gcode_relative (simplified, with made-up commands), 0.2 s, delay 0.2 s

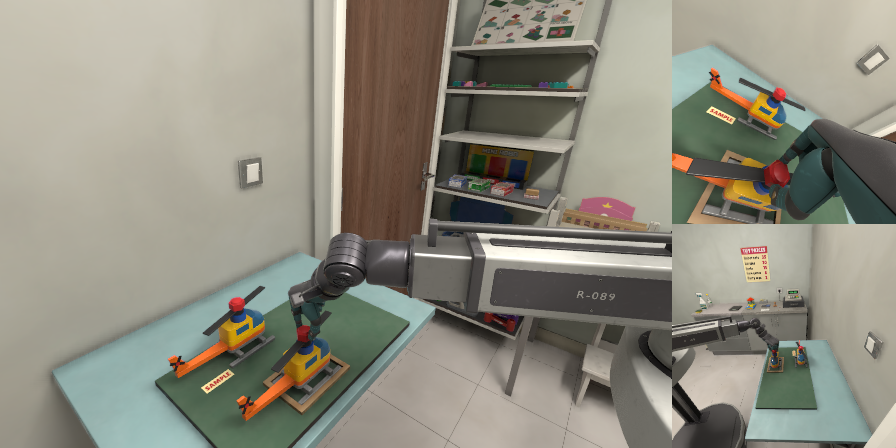R 674 126 147, 0 1 -100, 90 -43 -1, 9, tips 12 25 122, 16 65 123, 7 33 70, -8 29 65, -17 31 57. Base. Camera 351 610 613, 43 -82 -37, -88 -47 2

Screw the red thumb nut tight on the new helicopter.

G91 G1 X0.5 Y0.0 Z-0.2 A0.2 B0.2 C-7.6 S0.0
